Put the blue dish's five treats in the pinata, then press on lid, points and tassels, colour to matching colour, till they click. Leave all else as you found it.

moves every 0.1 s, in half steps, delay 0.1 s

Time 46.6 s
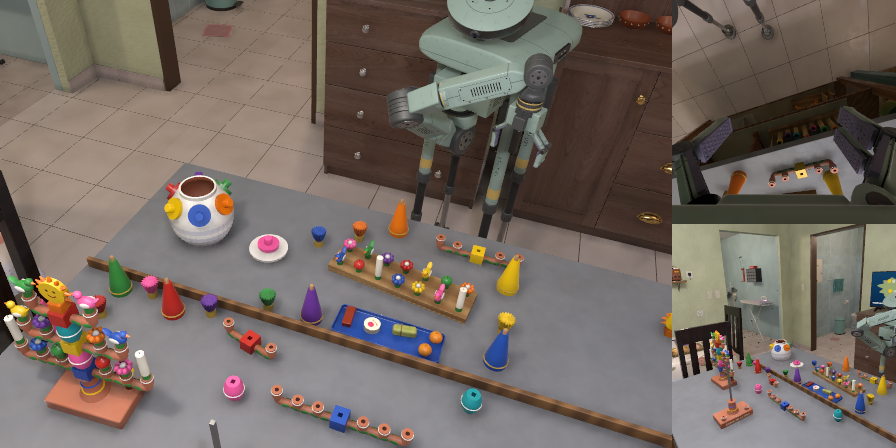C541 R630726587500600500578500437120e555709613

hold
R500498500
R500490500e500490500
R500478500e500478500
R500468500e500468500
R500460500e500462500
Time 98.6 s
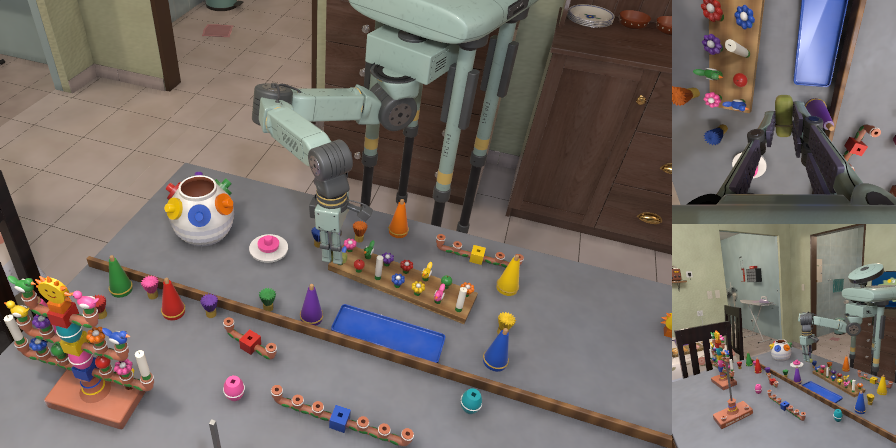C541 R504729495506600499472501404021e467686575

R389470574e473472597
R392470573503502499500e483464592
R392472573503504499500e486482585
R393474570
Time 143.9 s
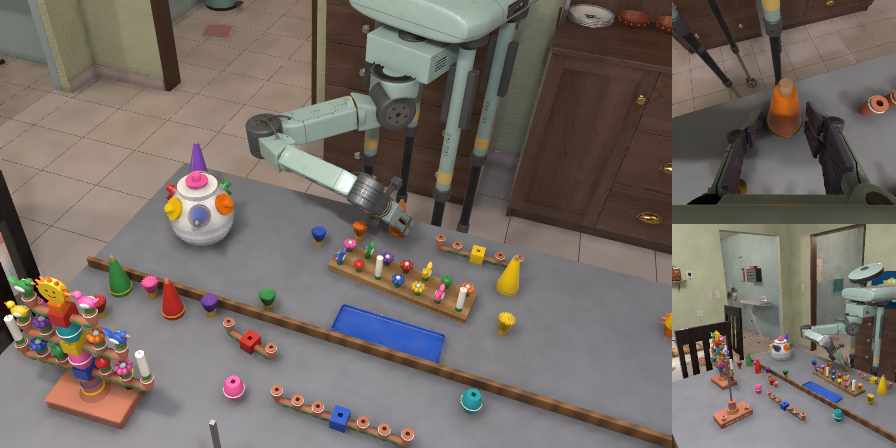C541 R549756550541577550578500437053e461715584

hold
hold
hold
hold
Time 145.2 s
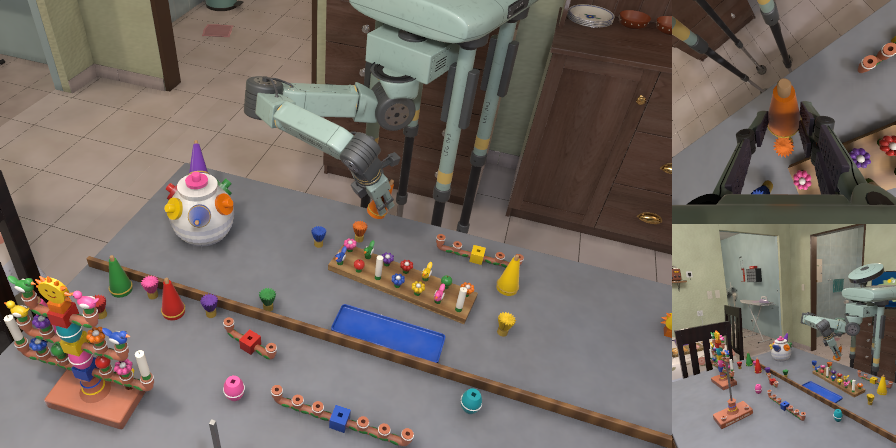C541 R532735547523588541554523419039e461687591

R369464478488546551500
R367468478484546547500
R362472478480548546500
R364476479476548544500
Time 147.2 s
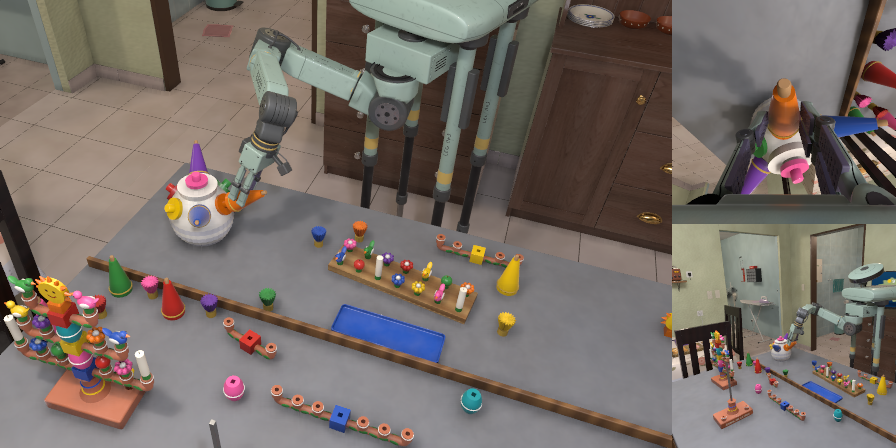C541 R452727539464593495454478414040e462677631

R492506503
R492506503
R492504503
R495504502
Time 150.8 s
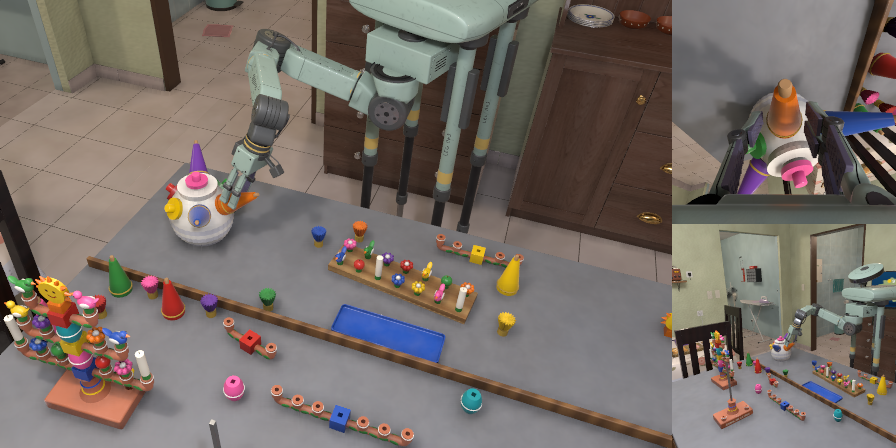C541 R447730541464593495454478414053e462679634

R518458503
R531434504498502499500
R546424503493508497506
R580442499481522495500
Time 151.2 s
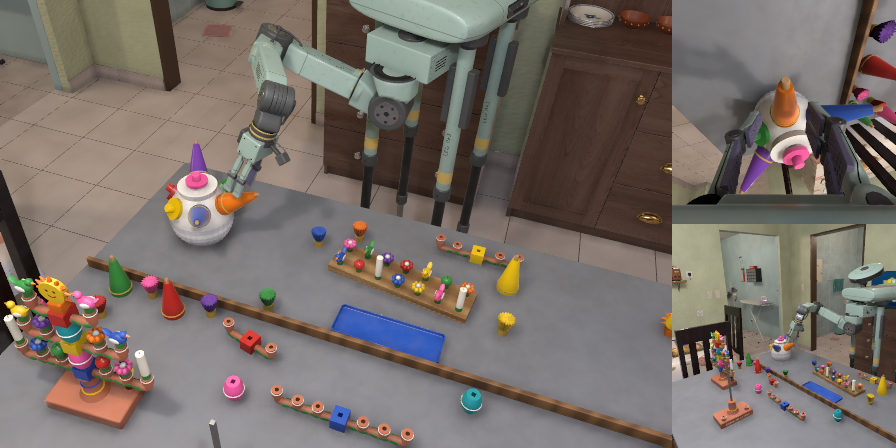C541 R452719542464593494453477415058e463675634

R612470495471532491500
R628492491472532489500
R634504488477526489500
R638510488479522487500e488506459
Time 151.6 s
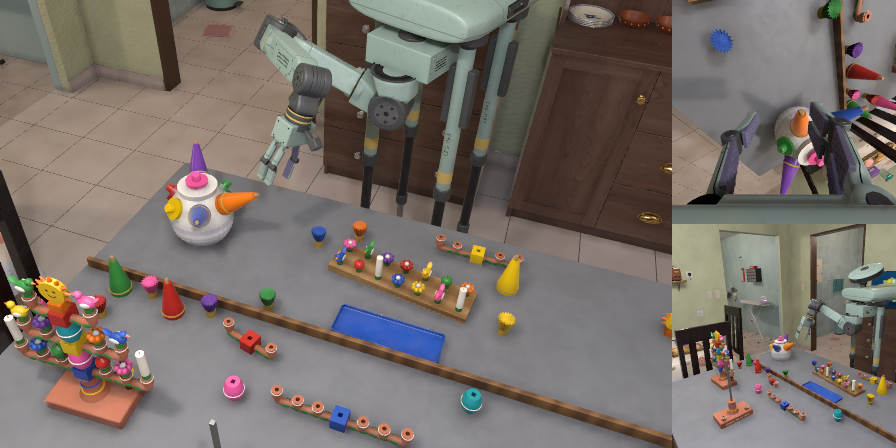C541 R476713541467593484435465432063e466670635

R641512487480522486500e482512441
R636516487481520484500e493494435
R634516486482518484500e494496418
R639518486482518484500e495504393
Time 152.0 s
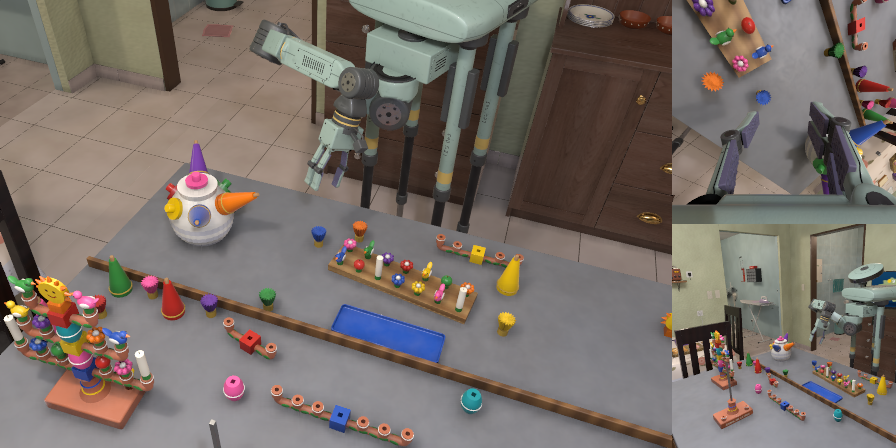C541 R505715538472593475422463449063e464668625

R635518485484518485500e505500377
R633518486484518485500e517500365
R637518485485516483500e534494359
R637520485485516483500e550496352
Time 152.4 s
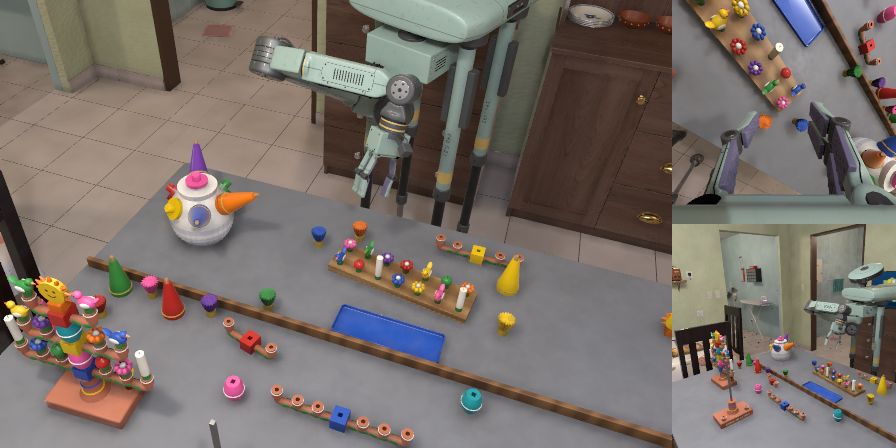C541 R534719535477592467413466465063e465668599

R635520485485516483500e567506346
R637520485483516483500e585506351
R633520484485516483500e600502367
R633520484485516483500e612514374
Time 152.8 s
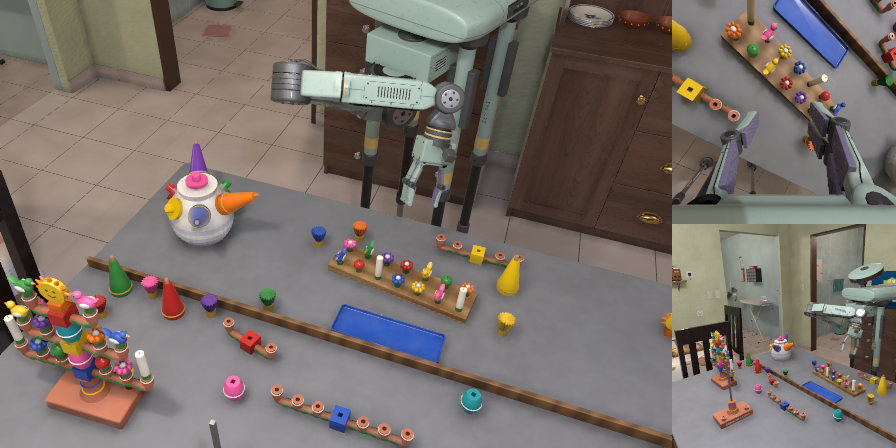C541 R563723532483590459406473479063e480667567

R636522483483518483500e624512388
R636524483482518480500e631498414
R632524481482518480500e631516423
R630528480479518481500e637528431
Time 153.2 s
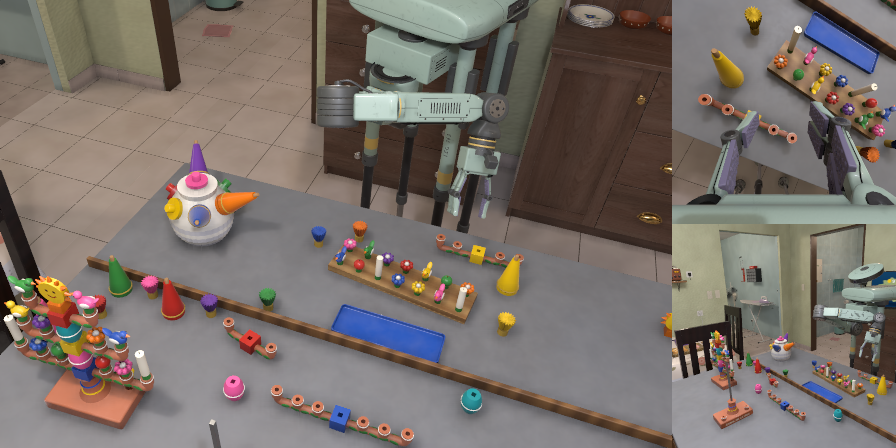C541 R592728529488586450401483495063e507667544

R624534476479520481500e631520453
R596542469477520482500e606516471
R566550464478518485500e581522480
R531546465485510490500e541522488
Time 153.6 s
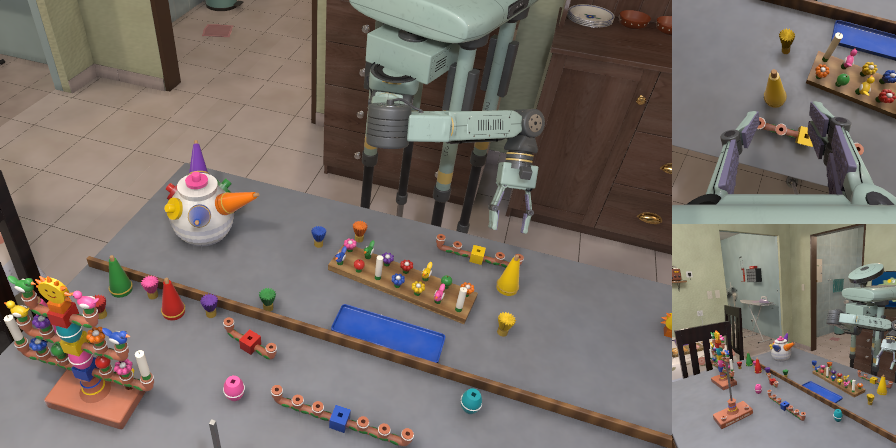C541 R615736523490579439401496512063e535672532

R507532471493504495500e507514494
R498516484
hold
hold
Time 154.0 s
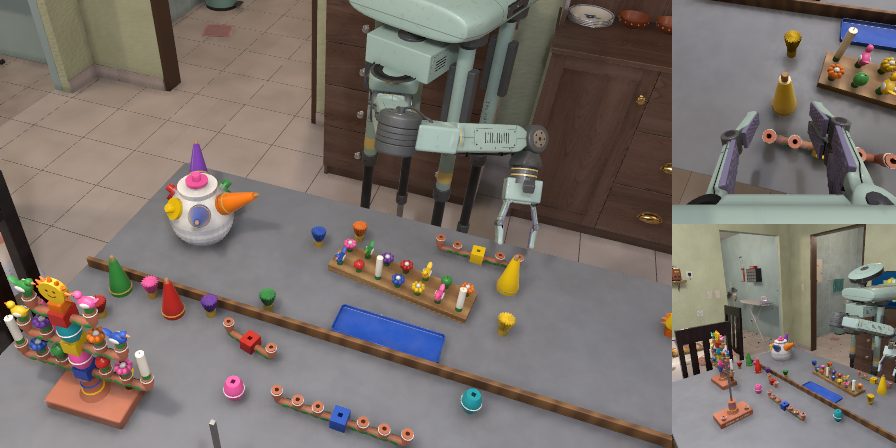C541 R618742519490576436401500515063e540675531

R498500499
hold
hold
hold
R497518486
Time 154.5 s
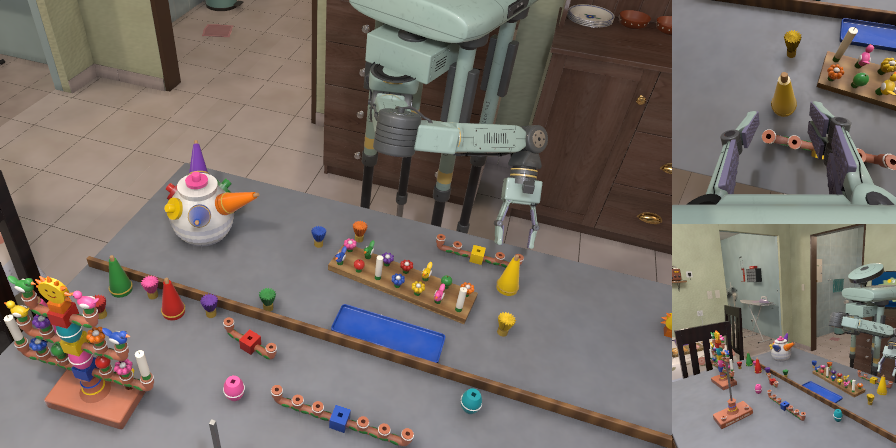C541 R617742519490576436401500515063e540675531

R495536470
R493552457
R492556454501500498492
R494550461
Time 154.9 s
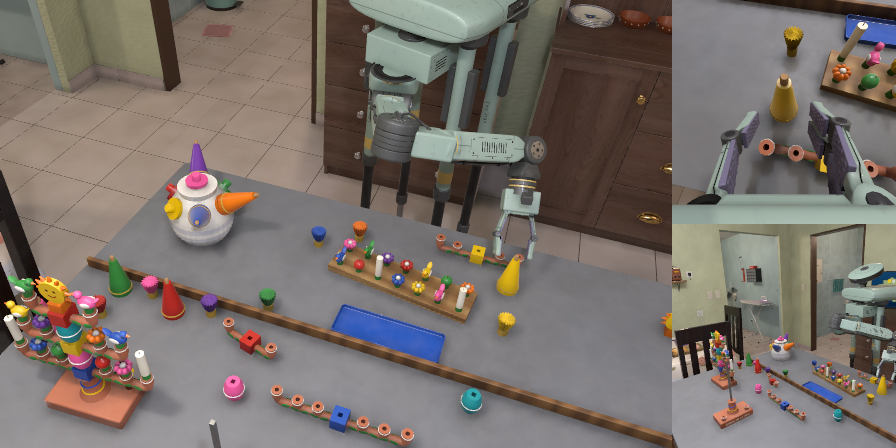C541 R617748513490576436401500515063e538679530

R496534473
R498518484
hold
hold
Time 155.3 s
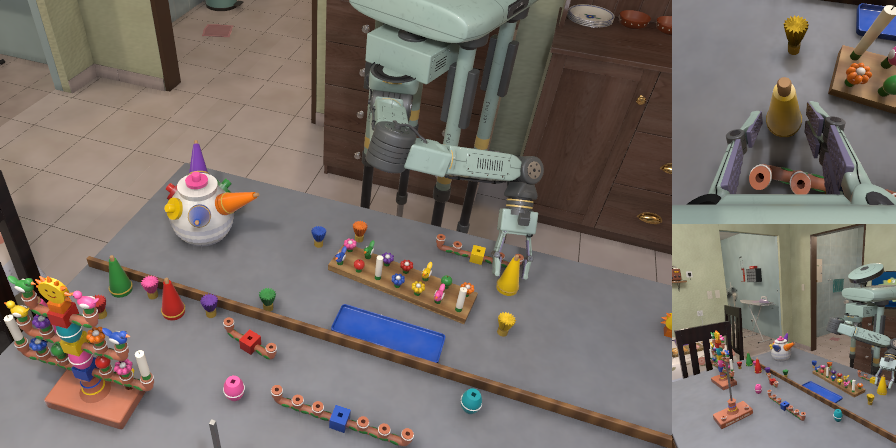C541 R616756507490577436401500515055e537683528

R499500502500500500481
hold
hold
hold
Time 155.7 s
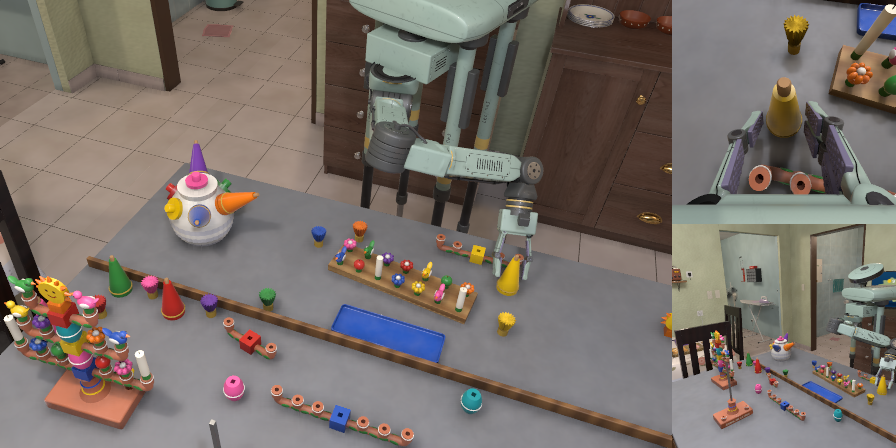C541 R616756507490577436401500515050e537683528

hold
hold
hold
hold
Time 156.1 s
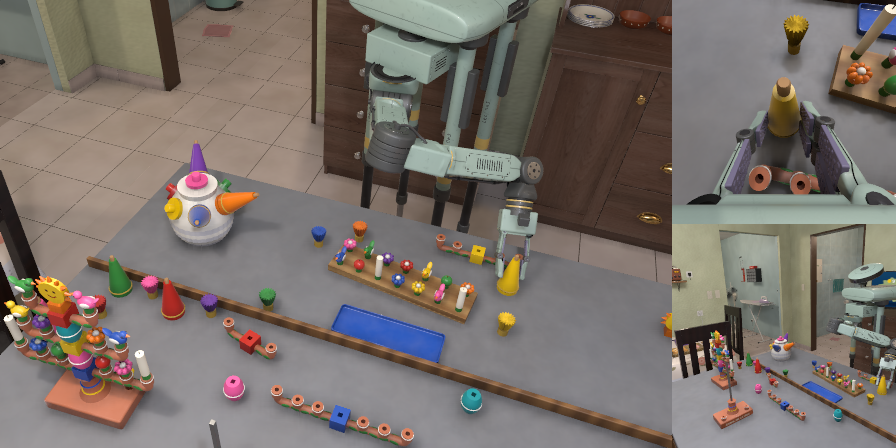C541 R616756507490577436401500515039e537683528

R498480499
R494458498502500501500
R480438492504502500500
R461424485507506498500
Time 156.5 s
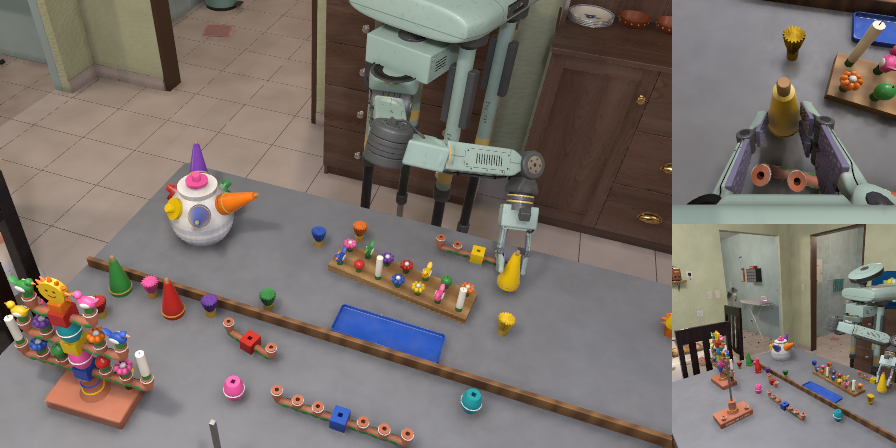C541 R615751506490577437401500515039e535681529

R439418476512508496500
R422420469513510494500
R409422464514510491500e393512531
R404426464513508488500e394528534
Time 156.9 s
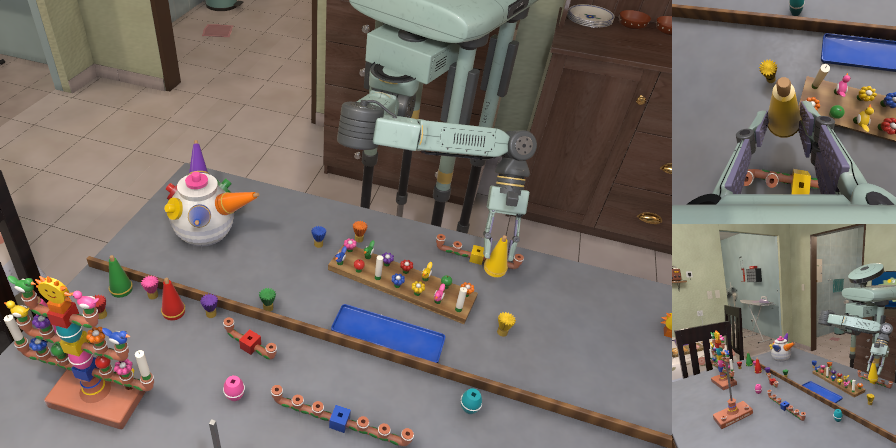C541 R601733501490583444402502521039e520674535

R400432465512508485500e396520545
R397436466510508485500e401514554
R397438466510506480500
R398442464509504478500e417512562
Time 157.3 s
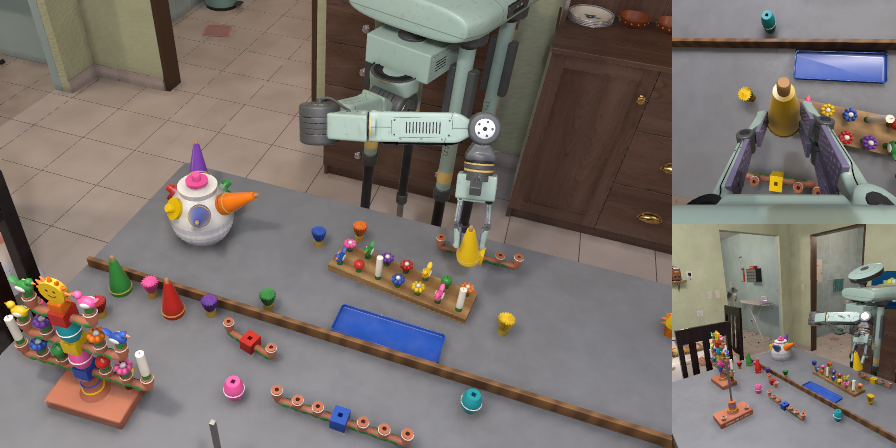C541 R579718493497588453404512527039e497679544

R409452468508504480500e432510557
R423460476507504483500
R445472482505502487500
R466484489502500490500
